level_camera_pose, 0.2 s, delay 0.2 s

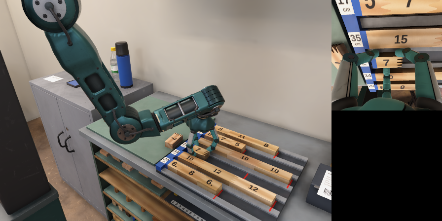R 98 541 726, 0 100 0, 29 0 -96, 47, tips 0 -29 151, 27 16 152, -30 17 153. Base. Camera 579, -2 46 89, 100 5 0
R525635431500600500529500404047t500500500i500500500m500500500 B500500500

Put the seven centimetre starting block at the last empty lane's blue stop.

R524635431499600500529500404052t500497500i502501500m498501499
